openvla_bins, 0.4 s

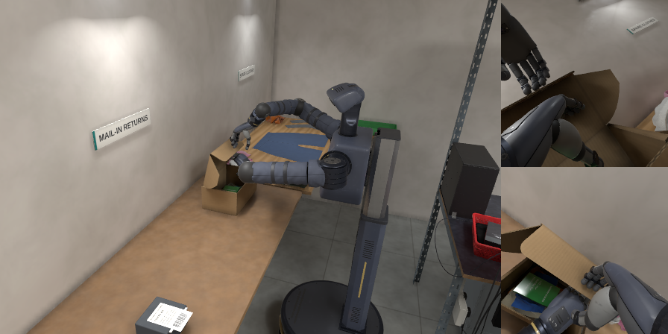R -49 -103 1815, -3 91 41, -94 -17 31, 50, tips 15 14 124, 21 79 125, 4 79 125, -12 80 122, -27 82 110. L -86 -13 1932, -61 26 75, 37 93 -1, 95, tips 15 8 124, 21 -102 125, 4 -102 125, -13 -103 121, -28 -101 104. Base. Camera 1742, 3 -91 -41

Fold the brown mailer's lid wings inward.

123 134 133 128 129 129 131 128 128 128 128 127 128 128 128 128 128 128 128 128 128 128 128 128 130 127 129 128 252 128 128 128 128 128 128 128 128 128 128 128 128 128 128 128 128 128 128
